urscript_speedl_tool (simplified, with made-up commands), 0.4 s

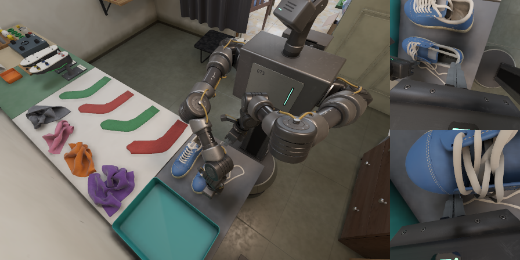R 47 908 252, 0 100 0, 58 0 81, 1. L 122 780 449, -36 93 -5, 56 26 79, 0. Base. Camera 920, -4 83 56, 100 4 0

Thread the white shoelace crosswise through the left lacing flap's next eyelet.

right: speedl(in_tool([-0.019, -0.040, -0.066, -0.01, -0.01, -0.26]), a=5)
right: rq_move(254)
left: speedl(in_tool([0.000, 0.000, 0.000, 0.00, 0.00, 0.00]), a=5)
left: rq_move(254)
set_base([0.000, 0.000, 0.000])
